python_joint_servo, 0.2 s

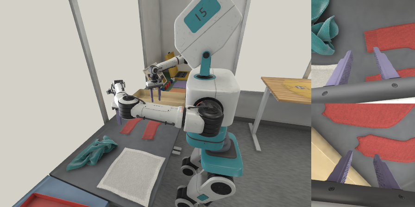R joints 121 61 -124 108 -78 80 -86, 432 -322 136, 0 0 -100, 79 61 0, 52. L joints 94 3 -94 59 90 -86 56, 575 5 130, 11 1 -99, 1 -100 -1, 52. Torso joints 325. Base. Camera 89 689 676, 29 -83 -47, -95 -29 -6
right.servo_j([2.116, 1.059, -2.172, 1.885, -1.361, 1.388, -1.502])
right.gripper.move(0.052)
left.servo_j([1.642, 0.057, -1.636, 1.028, 1.567, -1.498, 0.985])
left.gripper.move(0.052)
torso.move(0.325)
base.move(0.000, 0.000, 0.000)

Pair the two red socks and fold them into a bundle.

right.servo_j([2.075, 1.084, -2.182, 1.871, -1.398, 1.360, -1.471])
left.servo_j([1.610, -0.048, -1.640, 0.859, 1.546, -1.469, 0.927])
torso.move(0.326)
